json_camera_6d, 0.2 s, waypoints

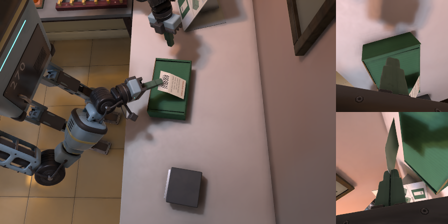R -33 -106 927, 85 -33 40, -34 24 91, 0. L 10 -263 984, 21 55 81, 79 39 -46, 0. Base. Camera 1005, -9 -30 -95
{"right": {"position": [-0.033, -0.106, 0.927], "rotation": [0.401, 0.912, -0.090, -0.339, 0.239, 0.910], "gripper": 0.000}, "left": {"position": [0.010, -0.263, 0.984], "rotation": [0.572, -0.740, 0.355, 0.794, 0.391, -0.465], "gripper": 0.000}, "base": [0.000, 0.000, 0.000]}

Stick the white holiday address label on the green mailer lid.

{"right": {"position": [-0.036, -0.100, 0.949], "rotation": [0.402, 0.911, -0.090, -0.339, 0.239, 0.910], "gripper": 0.000}, "left": {"position": [0.014, -0.225, 0.979], "rotation": [0.569, -0.741, 0.356, 0.796, 0.389, -0.463], "gripper": 0.000}, "base": [0.001, 0.000, 0.000]}
